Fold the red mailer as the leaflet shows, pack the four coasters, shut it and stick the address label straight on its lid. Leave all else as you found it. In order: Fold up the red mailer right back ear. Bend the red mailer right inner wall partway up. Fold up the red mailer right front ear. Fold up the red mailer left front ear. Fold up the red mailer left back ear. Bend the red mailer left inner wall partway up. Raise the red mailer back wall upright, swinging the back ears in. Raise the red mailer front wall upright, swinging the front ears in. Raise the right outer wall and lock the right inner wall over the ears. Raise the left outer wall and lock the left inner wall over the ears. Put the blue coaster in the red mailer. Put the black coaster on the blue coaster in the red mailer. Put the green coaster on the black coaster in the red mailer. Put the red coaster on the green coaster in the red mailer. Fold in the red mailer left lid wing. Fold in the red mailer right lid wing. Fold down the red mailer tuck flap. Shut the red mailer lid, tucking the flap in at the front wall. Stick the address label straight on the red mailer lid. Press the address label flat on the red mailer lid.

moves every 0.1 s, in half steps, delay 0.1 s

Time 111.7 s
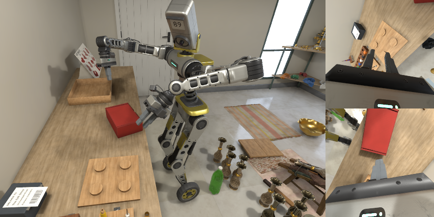C530 R424608514512597477446487417000e444574591 L481613409435573479562567540030e587553423

B500500490
B500500489
B500500487
B500500485
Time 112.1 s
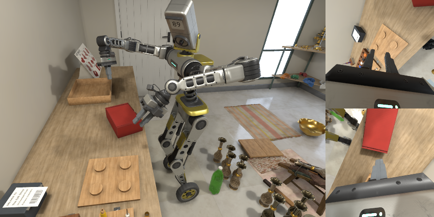C530 R423608518511597477443487419000e445574594 L477613411434573481563567538030e583553422

B500500484
B500500483
B500500483
B500500483
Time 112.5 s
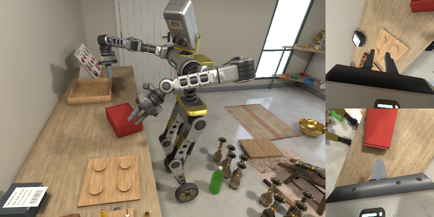C530 R422608524510597476439487421000e448574599 L471613414433573484565567535030e578553420

B500500483
B500500484
B500500485
B500500485
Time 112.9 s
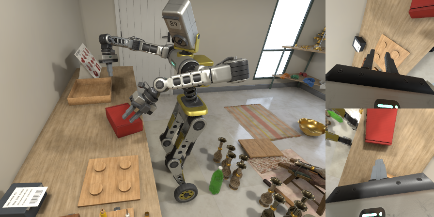C530 R422608530509597476435487425000e451574604 L465613419432573488567567532030e571553419

B500500486
B500500488
B500500490
B500500492
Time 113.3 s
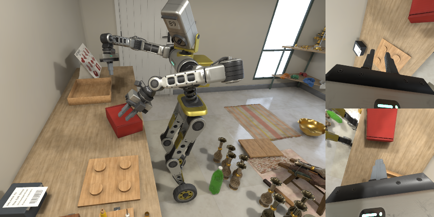C530 R421608536508597475432487427000e454574608 L460613422432573491568567529030e566553418

B500500494
B500500496
hold
B500500493
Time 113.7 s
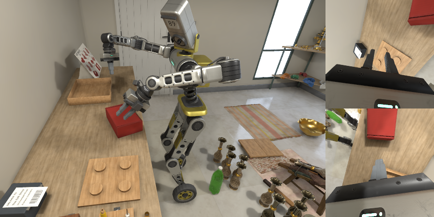C530 R421608538508597475431487429000e456574610 L458613424432573492569567528030e564553418

B500500480
B500500463
R498500504 B500500449
L498500504 B500500439
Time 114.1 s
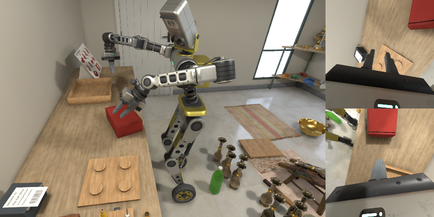C530 R422608545506597475427487433000e460574615 L451613429431573496570567524030e557553417

B500500434
R501500502 B500500433
B500500438
B500500447
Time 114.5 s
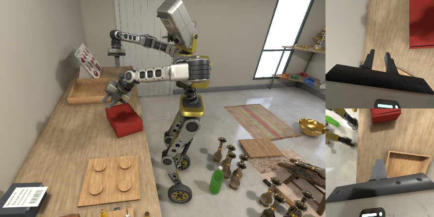C530 R425608570501597474415487448000e476574631 L432613451432573509573567509030e533554417

R500500497 B500500460
L500500497 B500500475
hold
R498500497 L502500496
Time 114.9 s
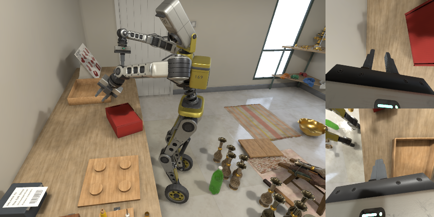C530 R430608586498597474409487460000e489574639 L421613466434573518574567500030e517554420

hold
R500500500
hold
hold
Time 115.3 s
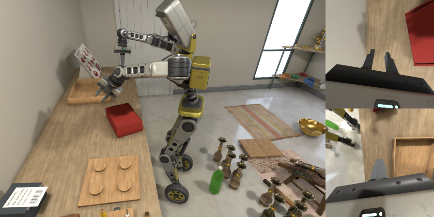C530 R430608585498597474409487460000e488574639 L422613465434573518574567500030e518553420

hold
R500502500 L500502500
R500512500e500512500 L500512500e500510500
R500526500e500526500 L500526500e500526500
R500540500e500538500 L500540500e500540500
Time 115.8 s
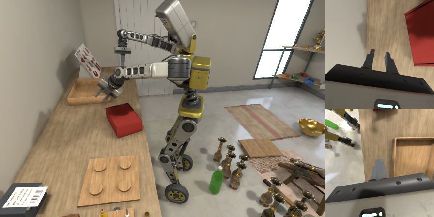C530 R430610585498597474409487460000e489575639 L422615466434573518574567500030e518554420

R500550500e501546502 L500550500e497546500
R500552500e501548502 L500552500e497546500
R500546500e500546500 L500546500e499544498
R500540500e500540500 L500540500e500540500
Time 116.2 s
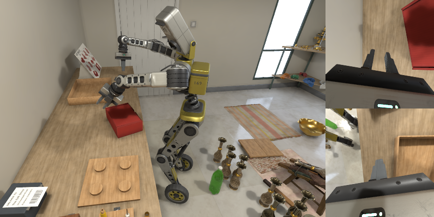C530 R430620585498597474409487460000e489585639 L422625466434573518574567500030e517563420

R500540500e500540500 L500538500e500538500
R500538500e500540500 L500538500e500538500
R500536500e500538500 L500536500e500538500
R500528500e500532497 L500528500e504536502
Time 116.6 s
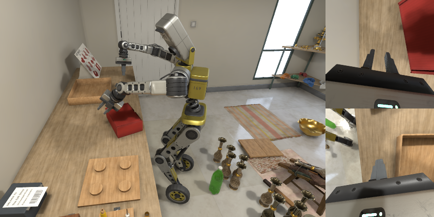C530 R430629585498597474409487460000e489594639 L422634466434573518574567500030e517572420

R500514500e500520497 L500514500e504524502
hold
L500498500
hold
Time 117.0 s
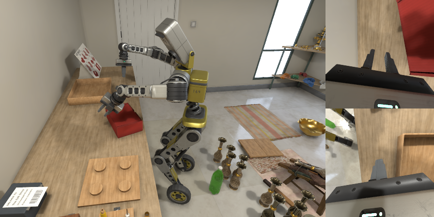C530 R430631585498597474409487460000e489598639 L422636466434573518574567500030e518577420

hold
hold
L497498500
R500500500 L484490500498502504500
L468480498496506511500
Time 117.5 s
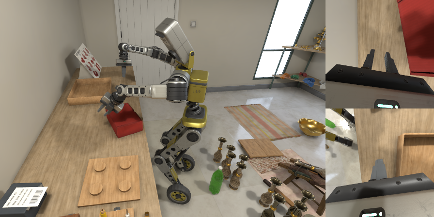C530 R430632585498597474409487460000e489598639 L421636466433572518574568500030e518577420

L452466497494510515500
L438454496493510521500
L426442490493510526500
L418430481491510530500
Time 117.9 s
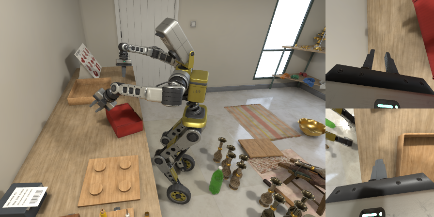C530 R430632585498597474409487460000e489598639 L409628465426564520564576492030e513582419

L414422466492506532500
L415420450493502533500
L418420429492496535500e471556492
L427428402493490533500e474568493
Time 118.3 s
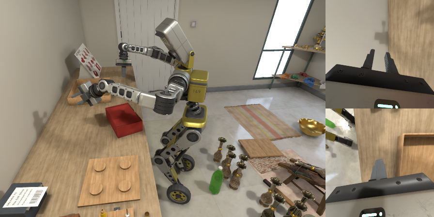C530 R430632585498597474409487460000e489598639 L391611456413546519543589485030e506590417

L441444374495484529500e476570496
L458464347497478525500e485574497
Re501500502 L479488325498472520500e493576498
L499514312498468514500e498576501
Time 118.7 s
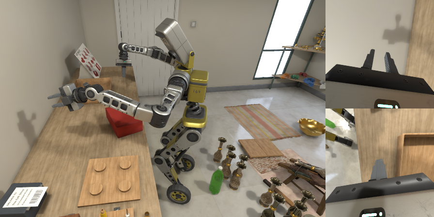C530 R430632585498597474409487460000e489598639 L379600427404528506527595486030e501605416

L520546306499464506500e505572503
L539566311501464502500e511564504
L556582326500466497500e517558505
L566588345502468493500e519548505
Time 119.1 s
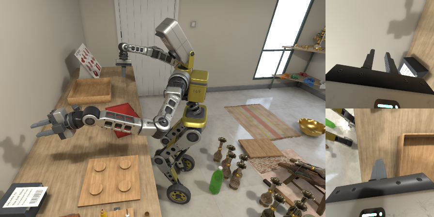C530 R430632585498597474409487460000e489598639 L385611386405524482526596493030e502620417

L569588368504472492500
L565580395501478492500
L554564424501482492500
L538544452501488494500
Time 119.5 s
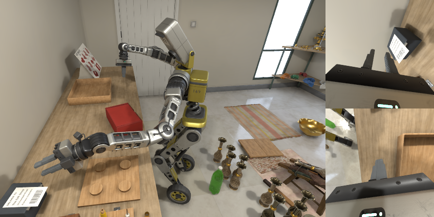C530 R430632585498597474409487460000e489598639 L400630359411530465532595500030e505630418

L520522477500494497500
hold
L500498500
hold
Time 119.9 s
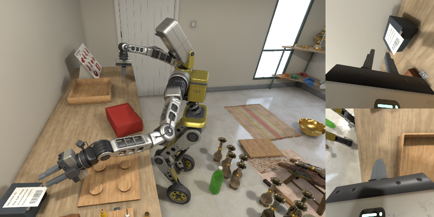C530 R430632585498597474409487460000e489598639 L403634354413532462534594501030e507632418

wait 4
L498498501
hold
hold
hold
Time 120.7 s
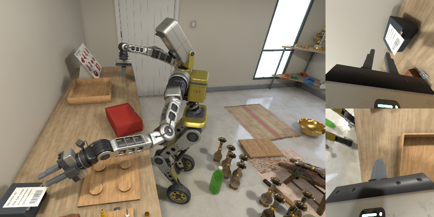C530 R430632585498597474409487460000e489598639 L403634354413532462534594501030e507632418

L503546495503502500506
L507588489503504500508
L500592490503504500500
L488562497503502500500
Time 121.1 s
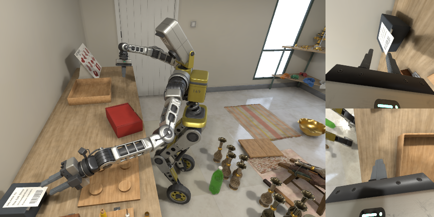C530 R430632585498597474409487460000e489598639 L404646353413533464534594502038e506635420

L474532500
L468512498
L466500496
L470496498
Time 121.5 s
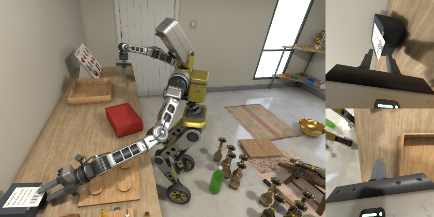C530 R430632585498597474409487460000e489598639 L398652353412533464534594503038e499636422

L480496498
L489498499
hold
L498500501
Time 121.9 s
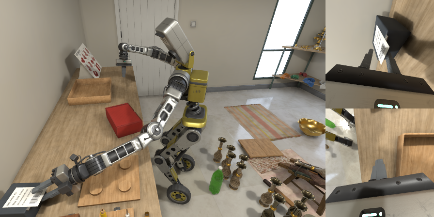C530 R430632585498597474409487460000e489598639 L394651352413533464534594503038e493633424

hold
L500500500500500500462
hold
hold
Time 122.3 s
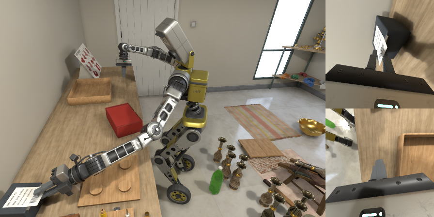C530 R430632585498597474409487460000e489598639 L394651352413533464534594503002e493633424

hold
L500498500
L497484500
L494466499
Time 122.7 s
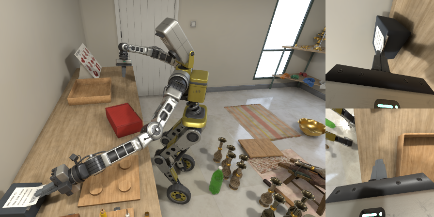C530 R430632585498597474409487460000e489598639 L394651352413533464534594503000e493633424

L490448500
L489438499
L499430498
L512426498
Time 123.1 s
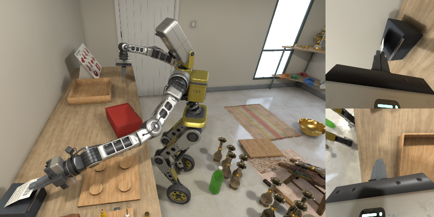C530 R430632585498597474409487460000e489598639 L392639352413533464534594503000e491628422

L526426500e532480482
L531434504e536488484
L521460504e524492489
hold
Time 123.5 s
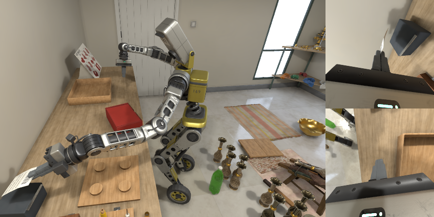C530 R430632585498597474409487460000e489598639 L397624352413533464534594503000e498623419

L500500500
hold
hold
hold
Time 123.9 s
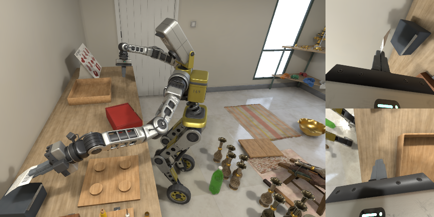C530 R430632585498597474409487460000e489598639 L398624353413533464534594503000e499623418

hold
L500502497
hold
hold
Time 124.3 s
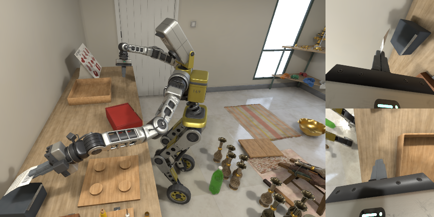C530 R430632585498597474409487460000e489598639 L398624352413533464534594503000e499623418

hold
L488498558499506496500e514528502
L478494614498512491500e525544503
L479492631498512491500e525538503
